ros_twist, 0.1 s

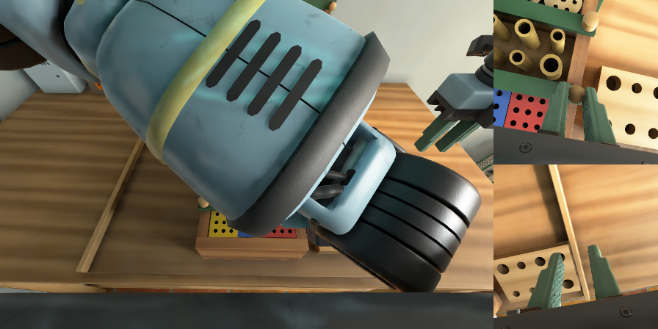R 446 -341 165, 1 0 -100, -2 -100 0, 28. L 354 -95 121, 50 -1 -87, -1 -100 0, 17. Base. Head 0 53. Camera 199 0 430, 60 0 -80, 0 -100 0

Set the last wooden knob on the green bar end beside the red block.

right_twist: {linear: {x: 0.000, y: 0.000, z: 0.000}, angular: {x: 0.00, y: 0.00, z: 0.00}}
right_gripper: {position: 0.028}
left_twist: {linear: {x: 0.000, y: 0.002, z: 0.010}, angular: {x: 0.00, y: 0.00, z: 0.00}}
left_gripper: {position: 0.000}
cmd_vel: {linear: {x: 0.000, y: 0.000}, angular: {z: 0.00}}
head: {pan: 0.00, tilt: 0.00}
